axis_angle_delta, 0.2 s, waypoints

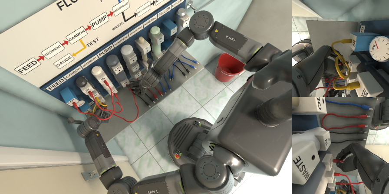R 541 80 142, 78 52 -36, -27 -24 -93, 4, tips 14 36 124, 24 54 126, 5 57 126, -10 43 56, -22 42 51. L 590 264 144, 44 -83 -33, 4 -35 93, 5, tips 14 -38 124, 25 -57 126, 5 -58 126, -10 -43 56, -22 -42 51. Base. Camera 151 279 972, 31 -23 -92, -79 -61 -11

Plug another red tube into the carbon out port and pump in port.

right position: -0.2 0.2 0.0; rotation: -0.02 0.00 -1.00 4.5; gripper: 0.5; thumb: 0.1 -0.4 0.0; index: 0.1 1.0 -0.1; middle: 0.1 0.7 -0.2; ring: 0.0 -0.2 0.9; little: 0.1 -0.3 0.6
left position: 0.1 -0.1 0.0; rotation: -0.77 0.08 0.63 2.7; gripper: 0.5; thumb: 0.2 0.7 0.1; index: 0.0 -0.5 0.0; middle: 0.0 -0.5 0.0; ring: 0.0 0.2 0.9; little: 0.1 0.2 0.7
base: 0.0 0.0 0.0
